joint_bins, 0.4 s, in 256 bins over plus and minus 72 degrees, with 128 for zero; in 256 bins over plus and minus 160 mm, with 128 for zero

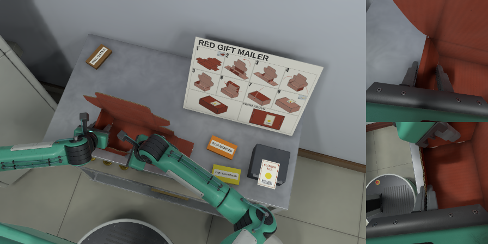R joints 46 24 -73 107 61 -69 -18, 457 59 44, -2 50 -86, 100 3 0, 3. L joints 30 44 -64 122 5 -81 73, 527 196 37, 67 7 -74, 9 -100 -2, 38. Torso joints 679. Base. Camera 205 -214 1263, 33 10 -94, 31 -95 1

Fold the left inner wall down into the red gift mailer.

128 128 128 128 129 128 128 0 128 132 129 128 131 135 126 36 128 128 128 128
